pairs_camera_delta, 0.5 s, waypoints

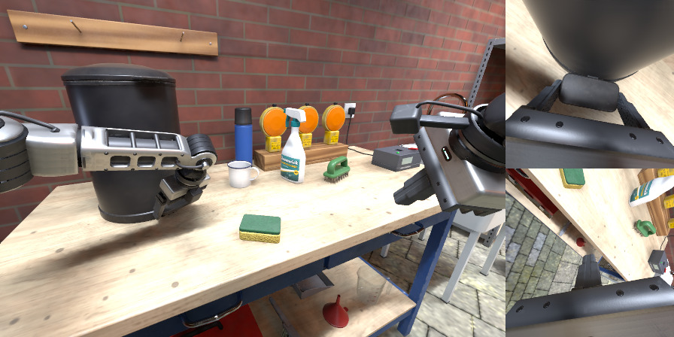R 235 43 324, -5 53 84, 12 -84 54, 0. L -208 100 567, -47 65 60, 59 -28 76, 95. Camera 326, 0 -94 -34

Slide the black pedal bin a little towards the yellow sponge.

R: position x=+1 y=+0 z=-1 rotation rx=+0.1 ry=+0.0 rz=+0.1 | L: position x=+35 y=+10 z=-30 rotation rx=-0.4 ry=+0.2 rz=-0.2 grip=-19
